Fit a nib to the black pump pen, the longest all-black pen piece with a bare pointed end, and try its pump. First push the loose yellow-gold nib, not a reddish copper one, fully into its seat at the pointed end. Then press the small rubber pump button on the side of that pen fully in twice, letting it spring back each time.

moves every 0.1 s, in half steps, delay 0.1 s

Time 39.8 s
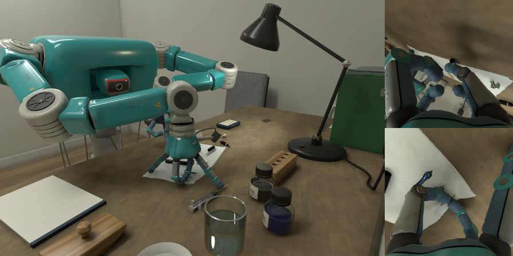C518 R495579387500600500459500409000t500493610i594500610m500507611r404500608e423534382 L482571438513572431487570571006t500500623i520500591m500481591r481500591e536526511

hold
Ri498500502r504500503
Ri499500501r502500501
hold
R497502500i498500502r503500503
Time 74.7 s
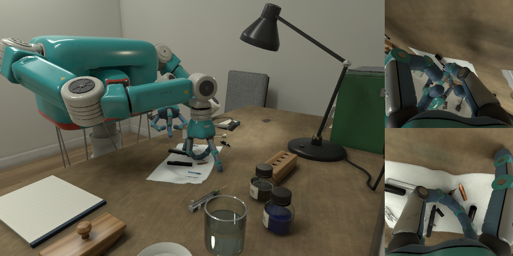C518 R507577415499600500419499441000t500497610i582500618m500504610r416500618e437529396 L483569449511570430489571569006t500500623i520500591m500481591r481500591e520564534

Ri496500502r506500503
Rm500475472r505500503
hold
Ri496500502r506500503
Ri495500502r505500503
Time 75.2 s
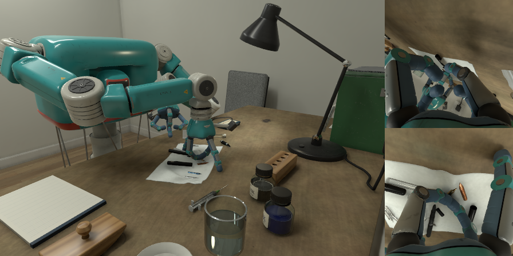C518 R507577415499600500419499441000t500497610i581500619m500504610r417500618e437529396 L483569449511570430489571569006t500500623i520500591m500481591r481500591e520564534

hold
hold
Ri495500503r504500502
hold
hold
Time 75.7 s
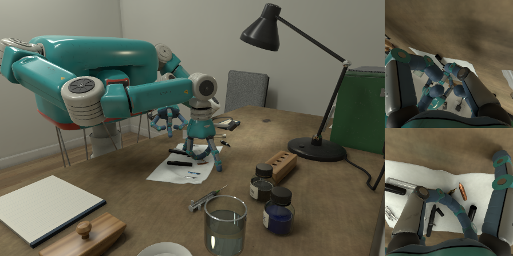C518 R507577415499600500419499441000t500497610i580500619m500504610r417500618e437529396 L483569449511570430489571569006t500500623i520500591m500481591r481500591e520564534

Rr505500502
Ri496500502r505500503
Rr506500503
hold
Rr505500503
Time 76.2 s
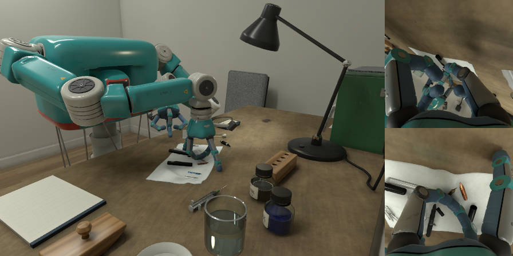C518 R507577415500600500419499441000t500497610i580500620m500504610r418500619e437529396 L483569449511570430489571569006t500500623i520500591m500481591r481500591e520564534

Rr506500503
hold
R499500502i498500501m500476474r504500502
R500494500t500509491i504500498m500484485r497500499
R498486503t500499498i512500492m500497496r489500493
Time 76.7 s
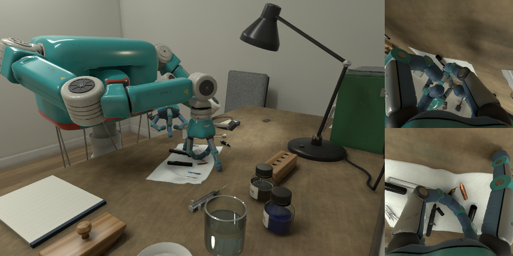C518 R507577415499600500419499441000t500497610i580500620m500504610r419500619e437529396 L483569449511570430489571569006t500500623i520500591m500481591r481500591e520564534

R494480513t500494501m500505500
R494478518i511500492m500505501r492500494
Ri508500493
R498494503r497500497
Ri503500497r497500497
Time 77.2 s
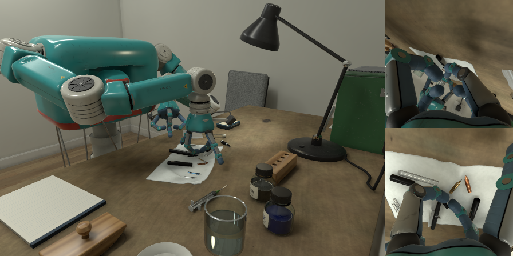C518 R506574418499600500419499441003t500491611i593500611m500508611r408500613e438528396 L483569449511570430489571569006t500500623i520500591m500481591r481500591e520564534

Rm500501500r497500497
Ri501500500r494500495
hold
hold
Rr498500498
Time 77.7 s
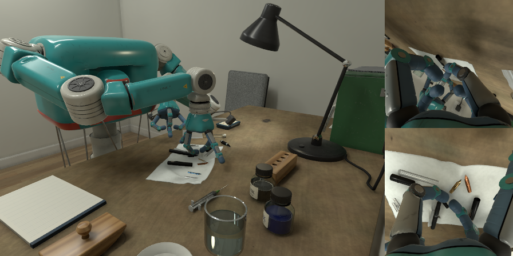C518 R506574418499600500419499441004t500491611i597500608m500509611r407500611e437528395 L483569449511570430489571569006t500500623i520500591m500481591r481500591e520564534

hold
hold
Rr499500499
hold
hold
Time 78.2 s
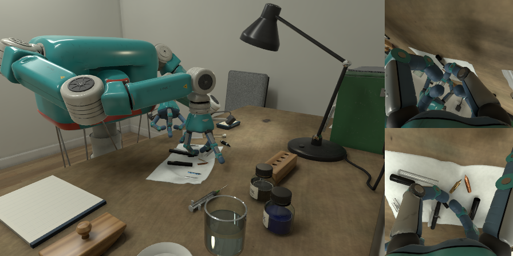C518 R506574418499600500419499441005t500491611i596500609m500509611r406500610e437528395 L483569449511570430489571569006t500500623i520500591m500481591r481500591e520564534

hold
hold
hold
hold
hold
